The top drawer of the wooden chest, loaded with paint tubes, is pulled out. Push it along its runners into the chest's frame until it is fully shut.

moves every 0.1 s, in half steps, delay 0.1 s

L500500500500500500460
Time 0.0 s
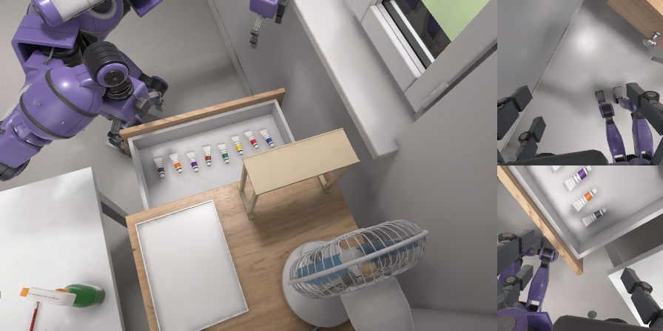C568 R438691356500600500457500410128e372669321 L526697450500600500457500410128e495657526

L491504491498504498460
L478512478494510496460
L463522465492518493500
L449528454489524491460
L442532445485526489460
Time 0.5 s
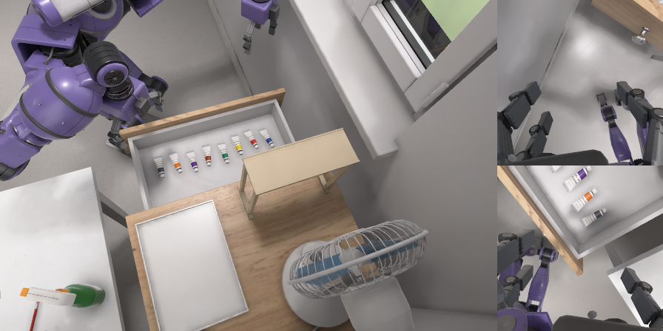C568 R438691356500600500457500410128e372669321 L520701444504600495448498415099e496658526

L436536441485528487460e502504498
L436538439485530487460e505504492
L436540439485530489460e507506488
L438544439485530489460e509508483
L438546441485530489460e512512479
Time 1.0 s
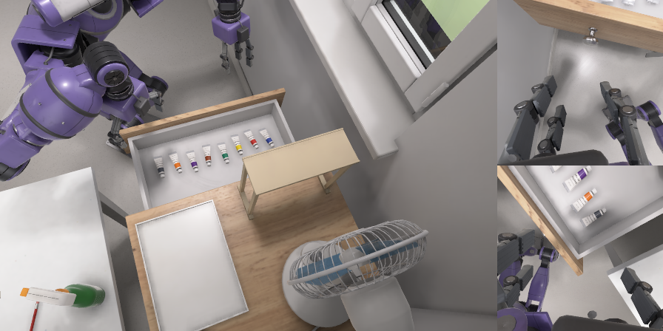C568 R438691356500600500457500410128e372669321 L503711427513597479426496433054e497659524

L440550441485530489460e514516473
L444552442483530489476e514518471
L452556448485530489500
L461558457487526489500
L474552468489522491500
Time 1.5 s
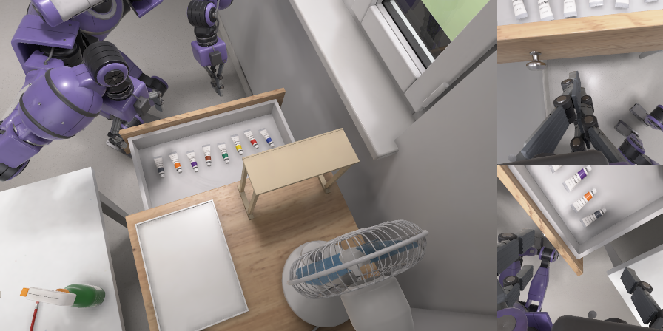C568 R438691356500600500457500410128e372669321 L488726412516591462410498457000e501664517

L487542481490516493500
L497528492494510498500
L500512496498504500500
hold
L500500500
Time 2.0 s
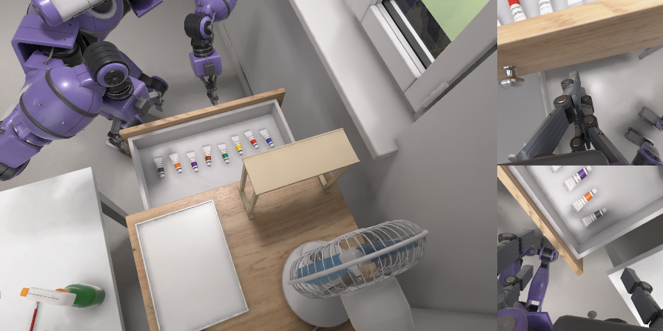C568 R438691356500600500457500410128e372669321 L485734408516588456406500466000e503670514

hold
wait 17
L505500486
L508500473
L513500463
L515500455e505496456
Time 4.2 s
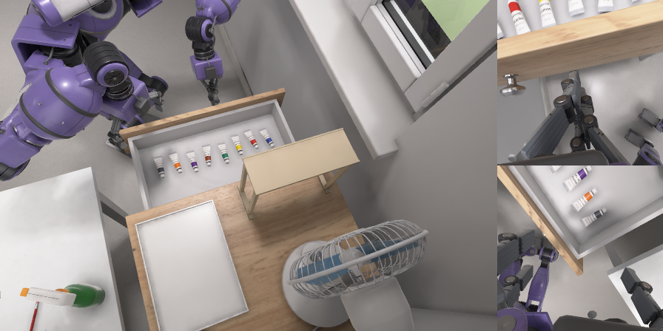C568 R438691356500600500457500410128e372669321 L486734404516588456406500466000e504670511

L521500441
L526500422
L533500404
L536500396
L536500396e497506413
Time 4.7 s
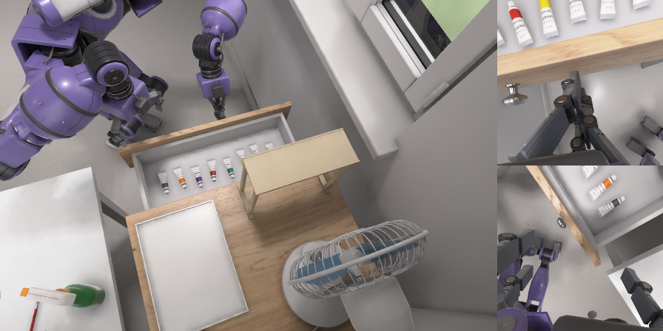C568 R438691356500600500457500410128e372669321 L493734386515589457406500466000e506671496

L536500396e491504413
L536500394
L538500395
L538500397
L536500398
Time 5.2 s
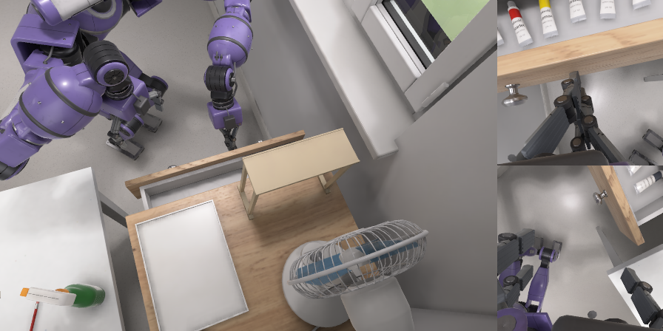C568 R438691356500600500457500410128e372669321 L503734359515589457406499467000e503674471

L533500406
L530500418e467510427
L525500434
L520500447
L515500459
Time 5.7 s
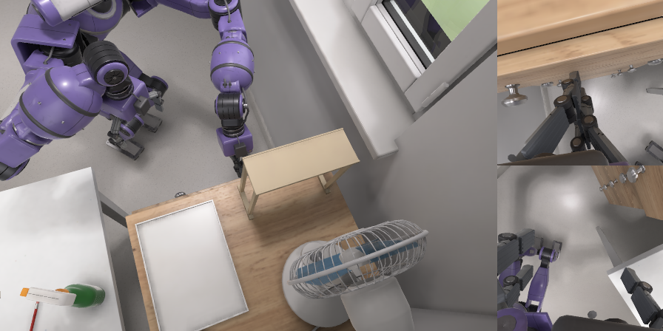C568 R438691356500600500457500410128e372669321 L510734338515589457406499467000e495678450

L512500469
L510500479
L507500487
hold
hold
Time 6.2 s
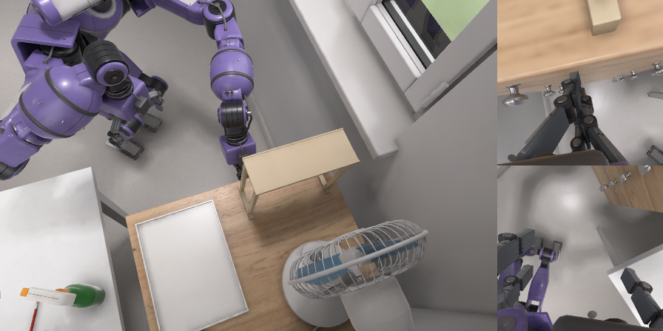C568 R438691356500600500457500410128e372669321 L512734333515589457406500466000e491680443

hold
hold
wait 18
L495498512498500500540
L487496537498500500540
L476490572500500500540
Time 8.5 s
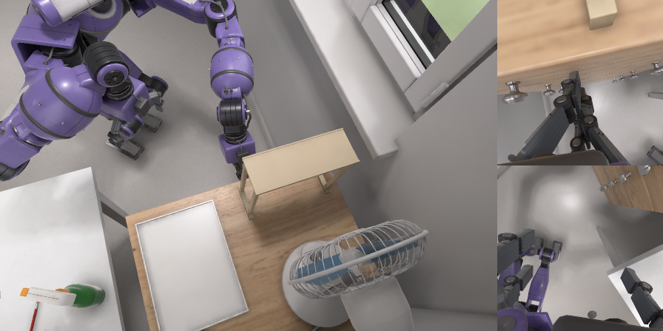C568 R438691356500600500457500410128e372669321 L511734335516588456406500466000e492679445

L469478592500500500540e541464591
L467464596500500500540
L469458590502500500540
L477462566502500502540
L485472541502500502540
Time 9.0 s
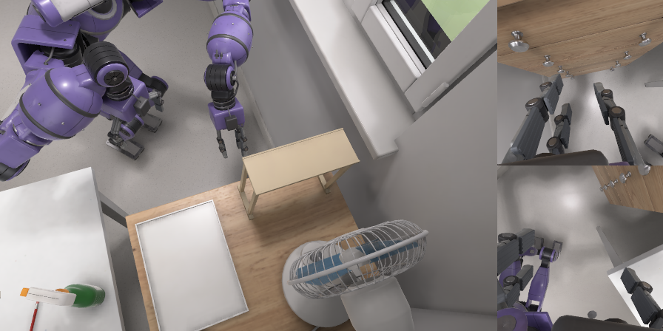C568 R438691356500600500457500410128e372669321 L503725358517588455406501466052e502671468

L492486519502500502540
L500496506502502500540
L500500500502502500529
L500500500
hold
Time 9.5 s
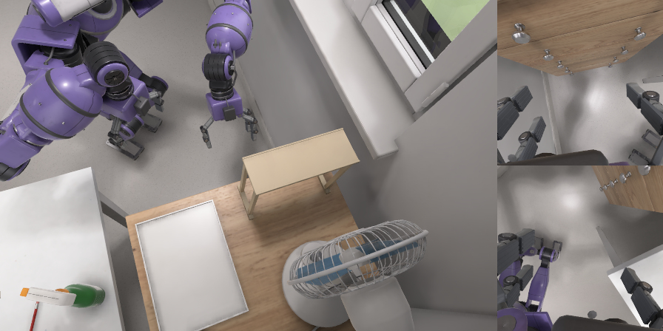C568 R438691356500600500457500410128e372669321 L502723362516588456406500466128e503669473

hold
hold
hold
hold
hold
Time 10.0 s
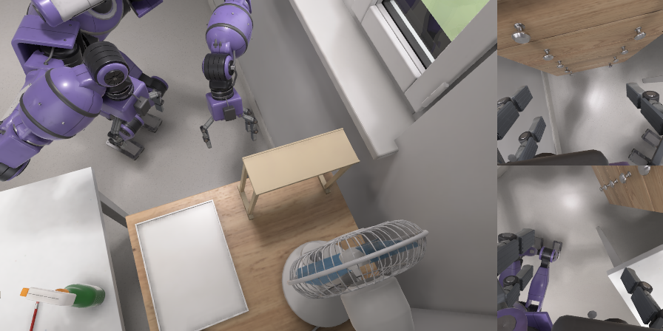C568 R438691356500600500457500410128e372669321 L502723362516588456406500466128e503669473

hold
hold
hold
hold
hold
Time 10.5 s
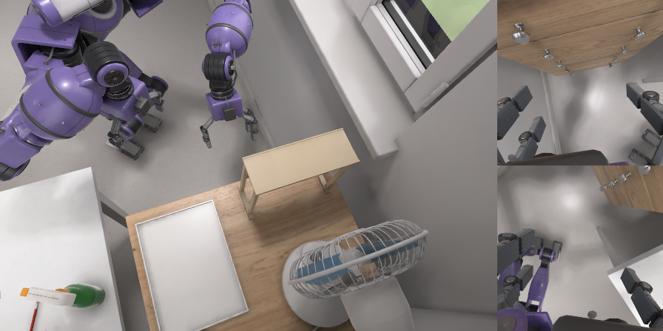C568 R438691356500600500457500410128e372669321 L502723362516588456406500466128e503669473

done
